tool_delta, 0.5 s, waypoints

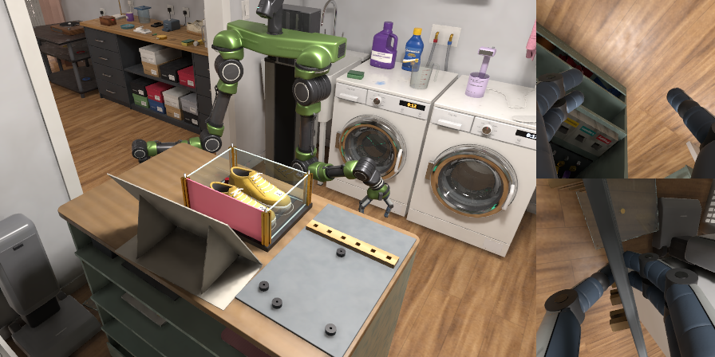R -635 1205 1697, -21 90 -38, -43 -44 -79, 1, tips 0 -13 149, 12 4 148, -12 7 149. L 449 1077 1356, 0 100 0, 100 0 -2, 81, tips 0 50 146, 12 -48 147, -12 -49 147. Base. Camera 1748, 0 55 83, 100 0 0

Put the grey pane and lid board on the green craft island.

R500545497506500500499t500534481i500466477m500475487 L500500500500500500501t500501500i500500500m500500500 B500500500
